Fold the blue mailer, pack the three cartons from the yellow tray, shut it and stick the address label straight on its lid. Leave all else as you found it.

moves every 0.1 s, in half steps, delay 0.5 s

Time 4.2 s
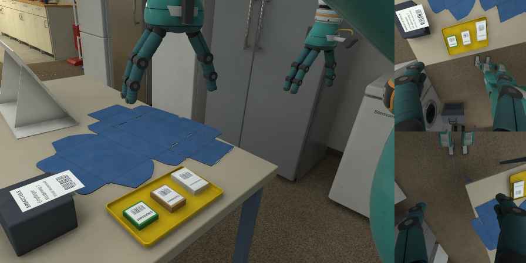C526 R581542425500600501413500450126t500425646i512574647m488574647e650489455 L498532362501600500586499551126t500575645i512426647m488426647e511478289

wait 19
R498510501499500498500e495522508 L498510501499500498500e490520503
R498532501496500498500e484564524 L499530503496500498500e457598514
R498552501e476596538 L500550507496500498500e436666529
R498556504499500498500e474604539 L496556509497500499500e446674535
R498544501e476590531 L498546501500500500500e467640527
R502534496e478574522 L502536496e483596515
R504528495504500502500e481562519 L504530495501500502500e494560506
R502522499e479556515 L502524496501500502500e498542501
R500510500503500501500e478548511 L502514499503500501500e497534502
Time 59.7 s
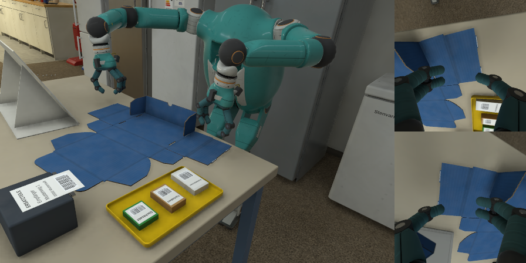C526 R425589508515598490586482452053t500464633i512535635m488535634e428528589 L524589440484598510572518433053t500536634i512466635m488465635e602531465

hold
R500500500
hold
L501500502
R501500502 L501498502
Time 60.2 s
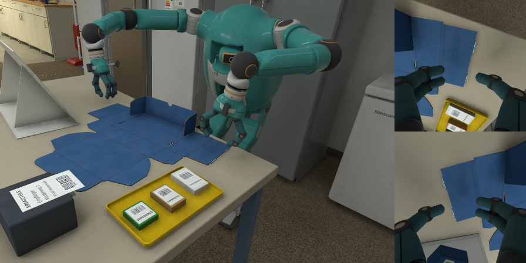C526 R421593510516598486570479432053t500464633i512535635m488535634e427529591 L527593437481598510587521456053t500536634i512465635m488465635e604532465

hold
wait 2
R499534491 L495536508
R497564483 L489568513
R501560486500498500500 L490564511
R502534492 L493534504498498501500
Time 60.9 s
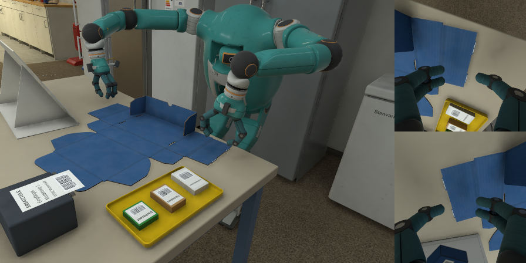C526 R422593510516598487570479432053t500464633i512535635m488535634e427529591 L527593437481598510587521455053t500536634i512465635m488465635e604532465

R502514499 L499514503
L501504502500500500500
Rt500500501
hold
hold
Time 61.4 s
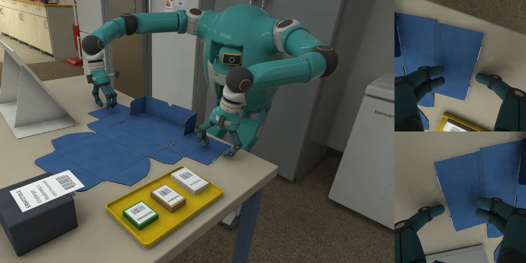C526 R421604507516598487571479433053t500464633i512535635m488535634e429535587 L525604439481598509587521456053t500536634i512465635m488465635e603538466

R510502497t500499501 L493504504t500502501
R517502494 L486504508
R519504493500502500500t500498501 L484504512
R517504494t500498502 L484504512
R516504495
Rt500502501 L493506509503502501500
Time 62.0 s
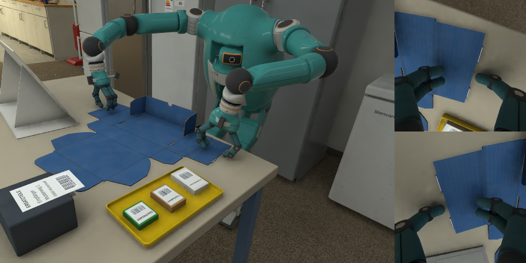C526 R421604507516598487571479433052t500465633i512535635m488535634e429535587 L525604439481598509587521456053t500535633i512465635m488465635e603538466

Lt500496500
Rt500504501 Lt500495500
R508506498t500505501 L494506506
R506502499 L498500504t500494501
R504496500t500506500 L499492503t500494501
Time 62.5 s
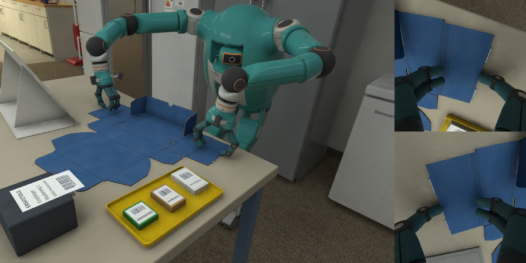C526 R424603506514598487571480432057t500460634i512535635m488535634e429534587 L523604441482598508587520456058t500540634i512465635m488465635e601538466

R505486497 L498482504t500493500
R506476494t500506499e500482500 L493474504
R508470493 L490470506t500493498
R511470491t500507498 L488470507t500492498
R514472489 L486472511
R516474488t500508497 L482474513t500491497
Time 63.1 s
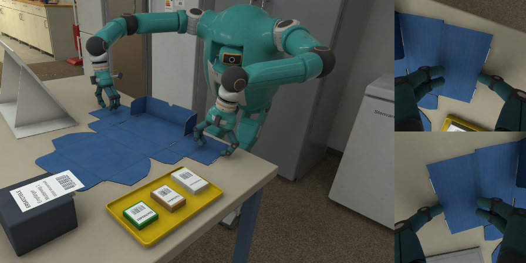C526 R424603507515598487571480432055t500462635i512535635m488535634e429534587 L523603441483598509587520455056t500538635i512465635m488465635e601537466

R520476486t500509497 L480476514
R523476484t500510497 L479476515
R525478483t500510497 L475478517t500491497
R525482483t500510497 L474484515t500491497
R525486480t500510498 L473488516
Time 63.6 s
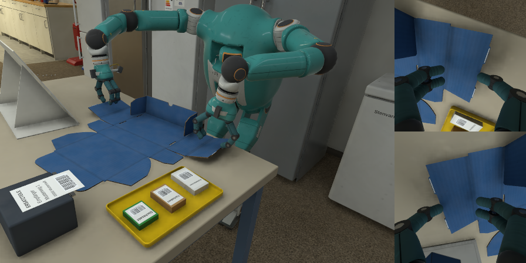C526 R425596506515598487570480432057t500461635i512535635m488535634e429529587 L522596442482598509587520455056t500539635i512465635m488465635e601534465

R524490481 L474490515
R513498487 L485496509t500494500
R501506497t500504501 L497504499t500497502
R490516506t500501502 L510514489t500499502
R481526511t500499502 L519526484t500501503
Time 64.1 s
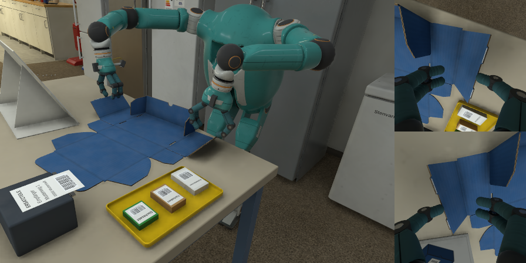C526 R430589503515598487570480432053t500465632i512535635m488535634e430527584 L518590445483598509587519455052t500535632i512465635m488465635e597531465

R479536515t500498502 L522536482t500502503
R479540515t500498502 L521538485t500502502
R480536517 L521536485t500500501
R481532516t500501501 L521530485t500499500
R483532515t500500501 L521532488
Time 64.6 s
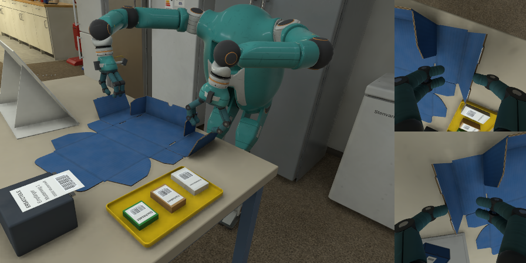C526 R430589503515598487570480432047t500470631i512535635m488535634e430527585 L518589445482598509587520455048t500531632i512465635m488465635e599532465

R486528511t500498500 L514528489t500501500
R489482502 L504482491498500501500
R491436489497498502500 L490436492497502502500t500502500
R492440456491494508500t500499500 L460442480490506506500e470470497
R494474420486488511500 L427476467483512510500
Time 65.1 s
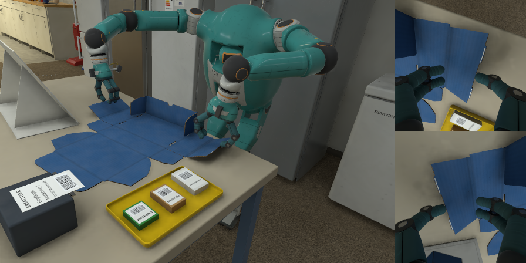C526 R423598507516598487570479432051t500467634i512535635m488535634e428532589 L524598440482598510587521455052t500534634i512465635m488465635e603536466

R493494399482486513500 L408494460479514512500
R494500396481486516500 L405500459479514512500
R506514410483488515500 L414514477483510510500
R518528426487492510500 L426528493485508507500
R514524457 L455522499
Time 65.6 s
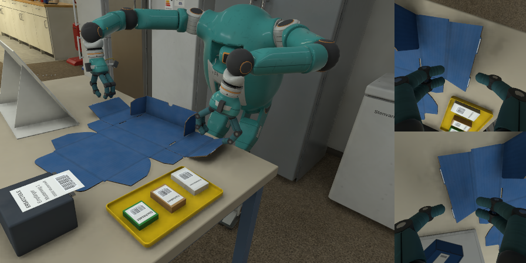C526 R421590502513598482573479436053t500464634i512535635m488535634e431529583 L519591436478598505585521451054t500536634i512465635m488465635e597532465

R505510485497500502500
hold
hold
hold
hold
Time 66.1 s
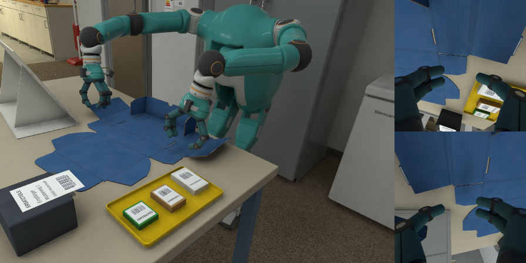C526 R422594478505595470582479447053t500464634i512535635m488535634e441533566 L496594429470595493577520439054t500536634i512465635m488465635e580535468

R500500500
R502504499 L500506500
R508530498 L498532501
R513556494 L494558501
R511552496 L494554501
R509528495 L493530504
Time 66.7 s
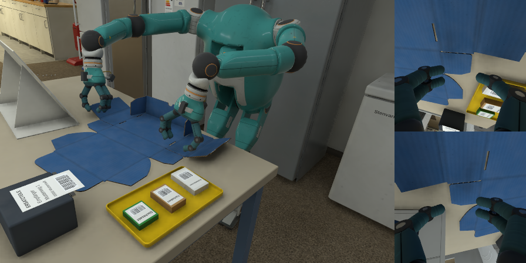C526 R422594477504595469582479447053t500464634i512535635m488535634e440533567 L496594429470595492577520440054t500536634i512465635m488465635e580535468

R510512494 L492512507
R514508492 L488508512500502500500
R516506488 L484508512
R516506488 L484508512
Rt500500501
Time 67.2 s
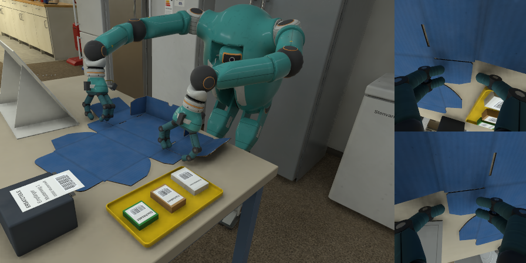C526 R424603476504595469582479447053t500464634i512535635m488535634e442538565 L494604429470595493577520440054t500536634i512465635m488465635e578540469

L491508505t500497501
Rt500503501
Rt500504501 Lt500495501
R507506496t500505500 Lt500495500
R505500497t500505500 L495502503
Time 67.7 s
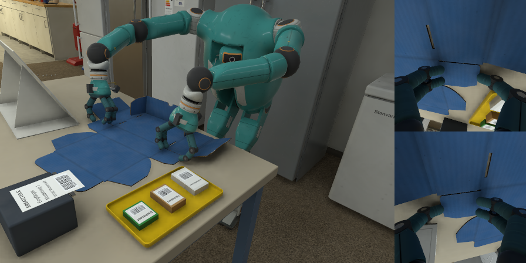C526 R427603474503595469582480446056t500461633i512535635m488535634e444538564 L492604431470595492577519439057t500539633i512465635m488465635e576540470

R503492501t500506500 L498492501t500494500
R503480498t500506500 L497480502
R507470496t500506499 L493470504
R510468494 L489468509
R514470492 L487472510501500502500t500494499
R514472489t500506498 L486472511
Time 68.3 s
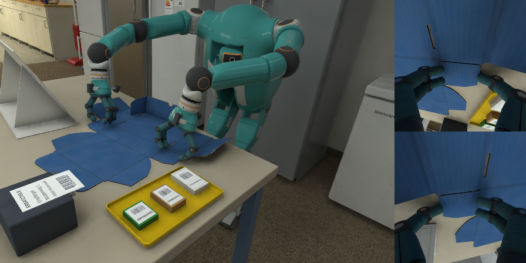C526 R427603474503595470582480446055t500462634i512535635m488535634e443537564 L492604431471595492577519439055t500538634i512465635m488465635e576540469

R518474487t500507498 L482472513
R520476486 L480476514t500493498
R523480484 L479480515
R525482483 L475482517t500493498
R526484482t500506499 L475484520
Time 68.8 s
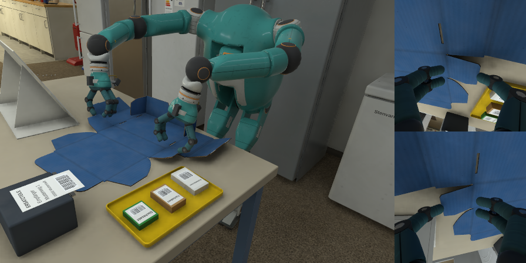C526 R428595473503595470582480446055t500462634i512535635m488535634e443533564 L491596432470595492577519439055t500538635i512465635m488465635e576536469

R523490484 L478490518
R516498488 L484498512
R500510500 L501512502
R484524512t500501501 L517524490t500498501
R478534518t500499502 L524536486t500499502
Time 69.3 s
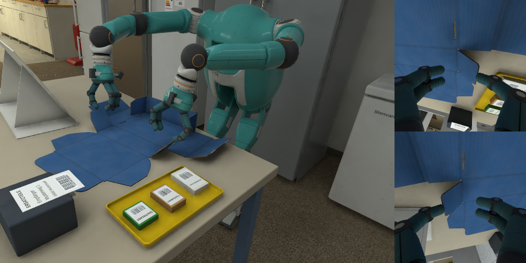C526 R432588470503595469582480446052t500465633i512535635m488535634e445530562 L487589435470595491577519439053t500535633i512465635m488465635e573533470

R478538518 L522538487t500500502
R478536518t500500502 L522536487
R478532518t500501501 L524532486
R481534516 L522534487
R487536510t500499499 L513536490t500502500
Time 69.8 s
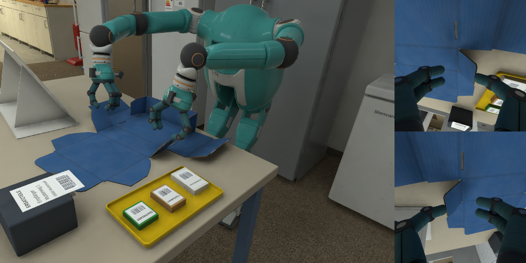C526 R430590472503595469582480446051t500466632i512535635m488535634e443531563 L489591433470595492577519439052t500534633i512465635m488465635e574534469

R502528492t500498499 L493526500
R516512476 L473510509
R524498474 L468498517
R529492478t500502497i500496496m500496496 L470492520t500498497i500504496m500504496
R525482480t500512496i500488496m500488496 L474482515t500489496i500511496m500512496
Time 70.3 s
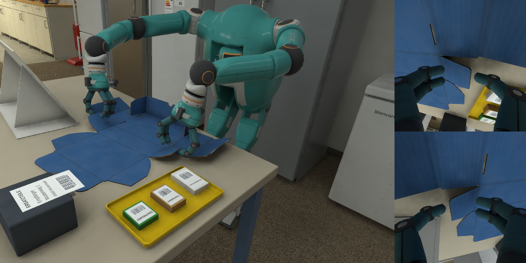C526 R425600476504595469582479447052t500466634i512535635m488535634e441536566 L494601429469595493577520439051t500534634i512465635m488465635e578539469

R519476484t500503499i500499500m500499500 L478476513t500498499i500501500m500501500
R520472483t500504499i500499501m500499501 L476472514t500496499i500501501m500501501
R525472480t500505498i500498500m500498500 L474472518t500495498i500502500m500502500
R528478476498500497500t500507498i500495499m500495499 L467478520502502503500t500492497i500505499m500505499
R530488473495498491500t500509496i500490495m500490495 L465488519505502509500t500491496i500508495m500508495
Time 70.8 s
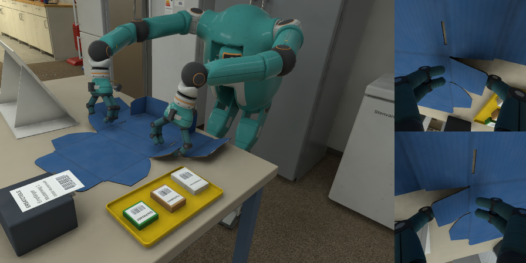C526 R431599470504595469582479447045t500468631i512530632m488530632e446536560 L487600433469595493577520439045t500532632i512470632m488470632e572539471

R533498473488494484500t500510495i500490495m500490495 L464500522512504516500t500490495i500510495m500510495
R534506475484492477500t500509496 L466508525517508525500t500492496
R533516478481492472500t500505499i500497499m500497499 L469518526519510528500t500495499i500504499m500504499
R532522479479494473500t500494504i500504503m500505503 L471524525519508528500t500506504i500496503m500496503
R527530484482494478500t500491504i500505503 L475532520516506523500t500508504i500495503
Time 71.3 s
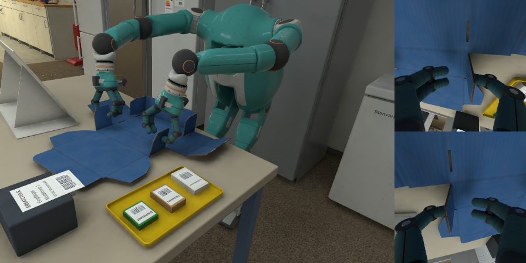C526 R437593464507594468582476447032t500475629i512524631m488524631e451533556 L479594438467594495576523439032t500524629i512475631m488475631e566536472

R522534487488496484500t500491504 L479534515512506516500t500509504
R512524493494498490500t500494503 L489524509508504509500t500506502
R503506498499500498500t500496502 L498506501501500502500t500504502
R490492503508502509500t500498501 L505492497494496490500
R480480505514506520500t500499500 L511472491489494481500t500502501
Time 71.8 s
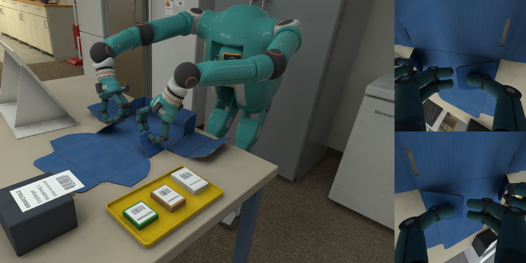C526 R447597458530583454576450459026t500478629i512521630m488521630e452542556 L470598445446583513563550440026t500522629i512479630m488479630e567546474

R474470507518508526500t500501500 L515456486484492477500
R474476511522508529500 L518456487483492475500t500499500
R474484511523508531500t500502500 L520458486482492474500t500497499
R471494510524510532500t500502499 L522460482481492472500
R471500513525510534500t500502499 L520458483481492472500
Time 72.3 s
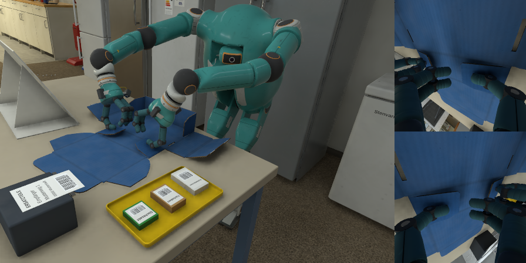C526 R446597457527585455577453457033t500472631i512523630m488523630e453541555 L470597445449585511565547440033t500527631i512477631m488477631e566544474

R473502514522508533500t500505499i500496500m500496500 L519460489483498475500t500503499i500495500m500495500
R483500510512506521500t500505499i500495500m500495500 L514474515486528480500t500510502i500487505m500487505
R490500506505502509500t500505500i500495500m500495500 L510488543492562484500t500513510i500480516m500479516
R493500504i500495500m500495500 L508494556498576485500t500523515i500475515m500475515
R497502502t500503500i500495500m500495500 L506494557498578485500t500522512i500482508m500483508
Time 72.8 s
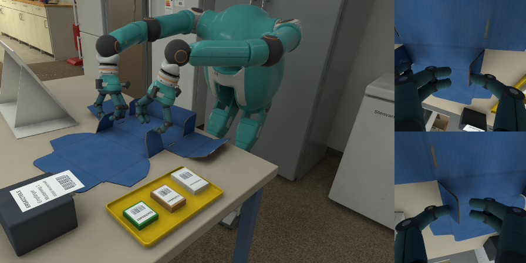C526 R438594461497597475582488444031t500475630i512523630m488523630e463533547 L476586440471595491578518439031t500525630i512477631m488477631e561531474

R493502504t500503500i500495500m500495500 L506494557498578485500i500488502m500488502
R494502506t500504500i500495500m500495500 L506494557498578485500m500494500
R491502505t500504500i500495500m500495500 L506494557498578485500t500503499
R491502505t500504500i500495500m500495500 L506496557497578483500t500502499
R495500503t500504499i500495500m500495500 L506502552498570485500
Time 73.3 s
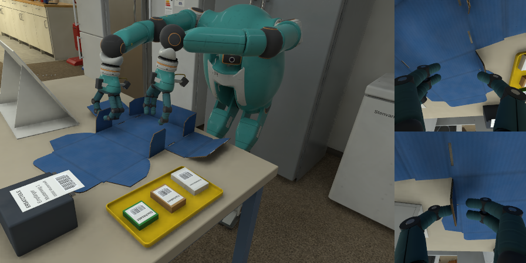C526 R434594463487597481581500441018t500481630i512516630m488516631e466532545 L479582451482598495537502407082t500549644i512450646m488450646e561527474

R495500503t500504499i500495500m500495500 L505510546497560488500
Rt500504500i500496500m500495500 L503522533499546491500
Rt500504500i500497500 L504534523499532494500
Rt500501499i500499499m500499499 L503548512501518497500
Rt500504496i500496497m500496497 L500556504
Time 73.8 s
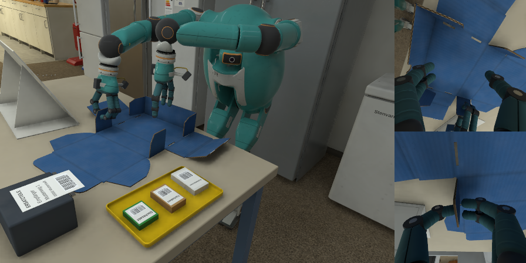C526 R433595464487597481581500442005t500486630i512508631m488509631e464532546 L481581466495600500466498406095t500557645i512444647m488444646e559525476

Rt500508494i500493495m500493495 L498558501500500500500
L500554500
Rt500509495i500493496m500493496 L500546500
L500536500
L500532500
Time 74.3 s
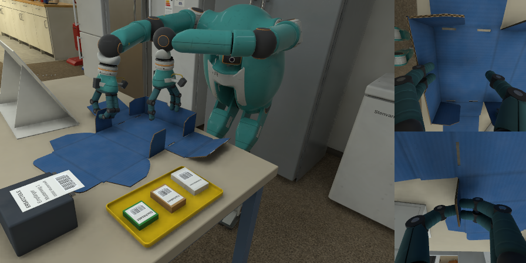C526 R432595465487597481581500442000t500489629i512506630m488506631e463532547 L482592472499600500442500418096t500557645i512444647m488444646e557530477

L502530499
L503526501
Lm500500501
hold
L503524501496500500500
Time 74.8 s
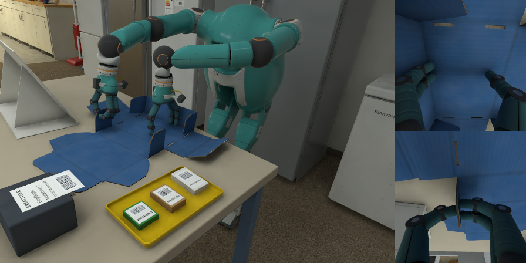C526 R432595465487597481581500442000t500490629i512505630m488505630e463532547 L482602472499600500442499418096t500557645i512444646m488444646e557536478

Lt500499501
Li500501502m500500502
hold
L503530501
L504534502
L504536502m500501501
hold
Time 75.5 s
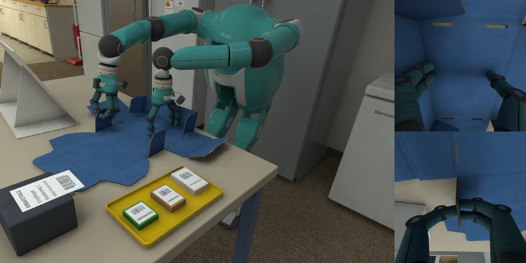C526 R432595465487597481581500442000t500490629i512505630m488505630e463532547 L482603472500600501442501418097t500557645i512444646m488444646e556536478

hold
R505494509500502500500 Li500502501
R513488522500504500500 L504538502
R520488533501506497500
R523492535501508497500
R526498536501508497500 Lm500502501
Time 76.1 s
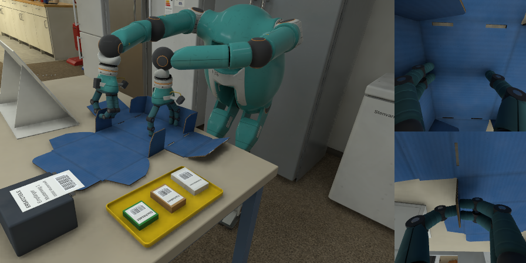C526 R433595465487597481581500442000t500490629i512505630m488505630e463532547 L482602472500600501442501418097t500557646i512443647m488444647e556536478

R527504537501506497500
R525514538501506497500 Li500504500m500503501
R526520536501506497500 Lt500501500
R526526528 Li500504501
R527532521
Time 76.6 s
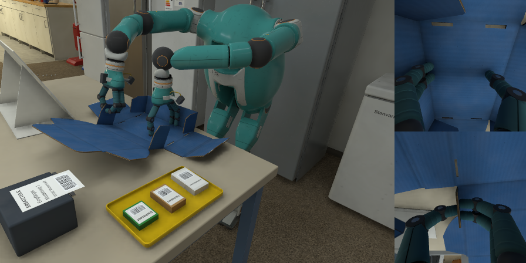C526 R438592472486597481578499437000t500490629i512505630m488505630e448528558 L482602472500600501441501419097t500557646i512443647m488443646e556536478

R529536513501502497500 Lm500503502
R529536501e504508495
R523540496i500490494m500494498 Li500504501
R513542494502500499500 Lm500503502
R504548495t500509496i500487491m500496499 Lm500503502
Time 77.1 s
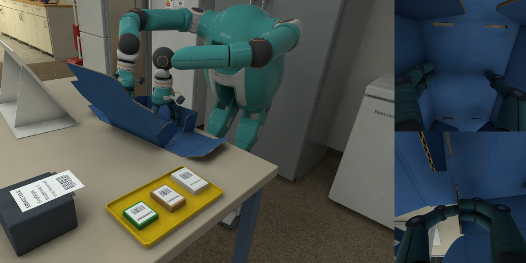C526 R445595480486597480576498435000t500490629i512505631m488505629e442527565 L482603472500600501441501419097t500557645i512443646m488443646e556536478

R500548493 Li500504502m500503502
R501544495i500490495m500495498 L501540497t500499501
R501528495
hold
Li500504501
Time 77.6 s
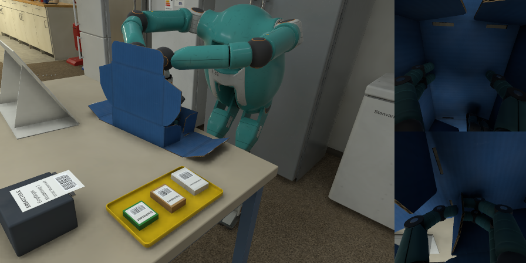C526 R449602481486597480574497433000t500488629i512508631m488503629e443530563 L482602473500600501441501419097t500558645i512444646m488444646e556537478

Lt500499500
hold
R501524495
R501528495
R501532495
R502534496
R502536496 Lt500498501
Li500504501
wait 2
R502536496 L498478497496498500500t500493500i500507500m500507500
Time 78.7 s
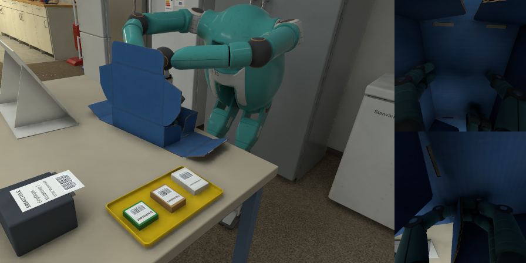C526 R449605480486597480574497433000t500487629i512507629m488501628e444532563 L482602472500600501441501419097t500558645i512444647m488444647e555537479

R502538496 L501446497t500488500i500512500m500512500
L495416496i500511498m500510499
L498410497495500503500t500493499i500512492m500511492
L495414499486500508500t500496498i500512486m500512487
R502538499 L493428500479500515500t500495495i500504493m500507491
L490440499468500521500t500493491i500503493m500504493
R502540499 L488450496463500524500t500492490i500502496m500502496
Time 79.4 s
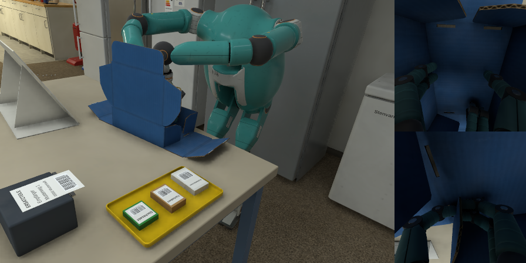C526 R449606480487597480574497433000t500486629i512506628m488501628e443532563 L482594473500600500441500419080t500549646i512453647m488452647e557531477

L483460487468502524500t500496494
L473468474475502520500t500498496
L463484454486500511500t500498496
L457500440t500497501i500503499m500503499
L452514431t500501502i500499500m500499500
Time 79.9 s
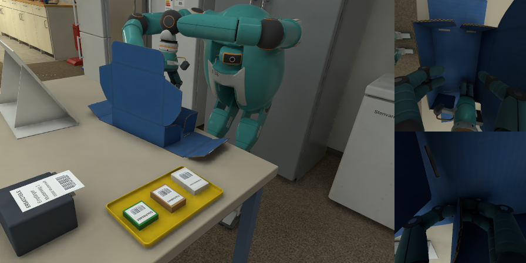C526 R449606480486597480574497433000t500486629i512506628m488501628e444532563 L481573473486597479443475422056t500539639i512466634m488466634e563519474

L452524431t500501500i500501500m500500499
L456530435t500501497i500499501m500499500
L465528446499502498500
L499518479500508496500t500501497i500499500
L538508517502514492500t500502499
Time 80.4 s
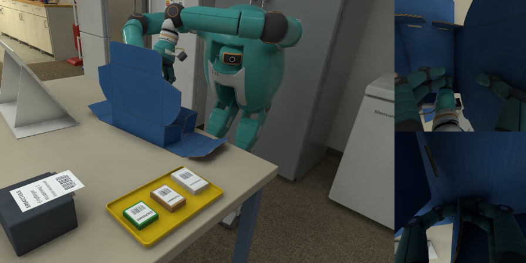C526 R449606480486597480574497433000t500486629i512506628m488501628e444532563 L472566462475590464447456427048t500533633i512468631m488468632e560518476

L565500538503518489500
L575496551502520487500
L578494556502522485500
L577496550502526485500t500496500i500504499m500504499
L567510514499546487500t500497501i500502500m500501500
